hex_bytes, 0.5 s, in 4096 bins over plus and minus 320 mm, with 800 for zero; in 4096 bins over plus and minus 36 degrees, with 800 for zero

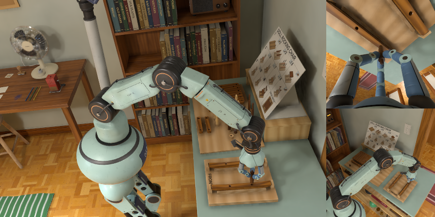R 204 1044 810, 2 100 2, 99 -2 15, 10, tips 0 -11 146, 12 7 146, -12 7 146. Base. Camera 1165, -9 63 77, 99 15 0

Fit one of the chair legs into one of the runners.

8007FF8637EB80D7FDFFF800800800800800800800800800800800800
